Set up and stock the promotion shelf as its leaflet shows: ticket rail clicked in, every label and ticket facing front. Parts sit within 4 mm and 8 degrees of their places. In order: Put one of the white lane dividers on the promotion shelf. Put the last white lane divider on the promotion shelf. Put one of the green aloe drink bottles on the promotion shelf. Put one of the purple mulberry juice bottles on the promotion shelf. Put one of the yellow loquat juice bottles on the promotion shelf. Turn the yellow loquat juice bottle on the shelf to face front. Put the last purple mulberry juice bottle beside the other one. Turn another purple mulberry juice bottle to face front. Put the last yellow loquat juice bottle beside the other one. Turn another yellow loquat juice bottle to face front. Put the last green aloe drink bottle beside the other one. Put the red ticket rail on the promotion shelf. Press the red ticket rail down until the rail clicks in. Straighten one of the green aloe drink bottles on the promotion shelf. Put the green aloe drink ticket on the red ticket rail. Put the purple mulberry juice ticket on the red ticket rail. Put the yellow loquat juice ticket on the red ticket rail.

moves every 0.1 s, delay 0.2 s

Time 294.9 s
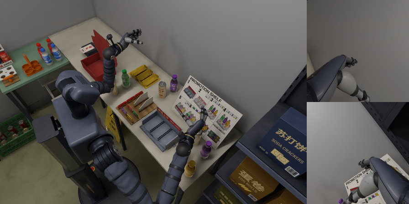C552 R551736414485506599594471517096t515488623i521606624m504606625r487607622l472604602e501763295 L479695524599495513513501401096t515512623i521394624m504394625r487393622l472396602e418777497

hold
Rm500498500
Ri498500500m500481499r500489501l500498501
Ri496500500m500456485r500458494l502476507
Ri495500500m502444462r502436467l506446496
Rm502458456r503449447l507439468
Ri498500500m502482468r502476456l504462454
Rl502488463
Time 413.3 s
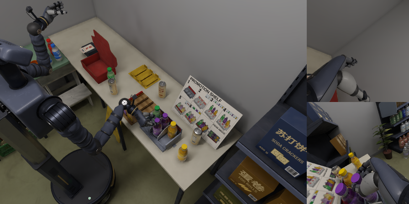C552 R503776425590542509510500400015t514525624i515566625m506545563r490542556l478542551e414776383 L362667559588495547547501412096t515512623i521394624m504394625r487393622l472396602e314749512

R500499501500510500500
R499499501500507500500
R499499501500505500500
R499499501500503500500
hold
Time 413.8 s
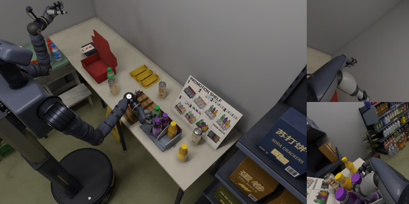C552 R503776425590542489487500401015t514525624i515566625m506545563r490542556l478542551e415774396 L362667559588495547547501412096t515512623i521394624m504394625r487393622l472396602e314749512

hold
R500499499
hold
hold
hold
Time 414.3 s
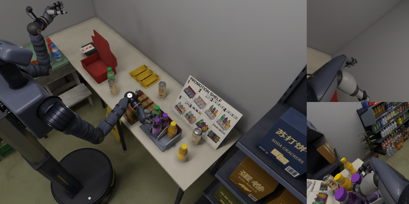C552 R503776425590542486485500401015t514525624i515566625m506545563r490542556l478542551e415774397 L362667559588495547547501412096t515512623i521394624m504394625r487393622l472396602e314749512

Rt504517496
hold
hold
hold
hold
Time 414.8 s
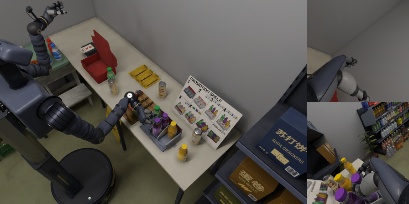C552 R503776425590542486485500401015t515525624i515566625m506545563r490542556l478542551e415774397 L362667559588495547547501412096t515512623i521394624m504394625r487393622l472396602e314749512

hold
hold
hold
hold
hold
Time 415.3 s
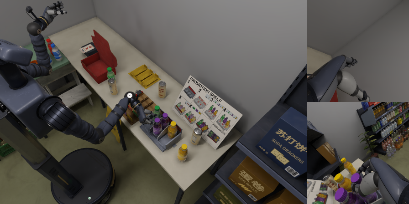C552 R503776425590542486485500401015t516525624i515566625m506545563r490542556l478542551e415774397 L362667559588495547547501412096t515512623i521394624m504394625r487393622l472396602e314749512

hold
hold
hold
Rt502517495
hold
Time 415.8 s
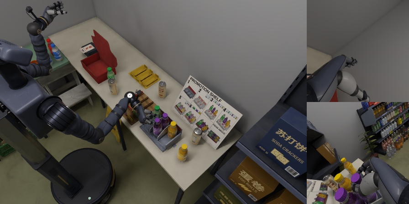C552 R503776425590542486485500401015t516525624i515566625m506545563r490542556l478542551e415774397 L362667559588495547547501412096t515512623i521394624m504394625r487393622l472396602e314749512

hold
hold
hold
hold
R499501499500498500500
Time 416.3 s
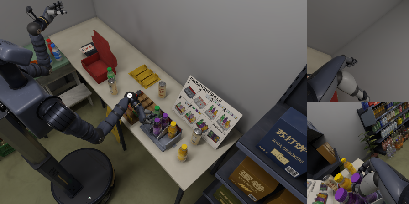C552 R503776425590542486485500401015t515525624i515566625m506545563r490542556l478542551e415774397 L362667559588495547547501412096t515512623i521394624m504394625r487393622l472396602e314749512

R498503498500496500500
R498504498500495500500
R499503499500496499500
R499502499
hold
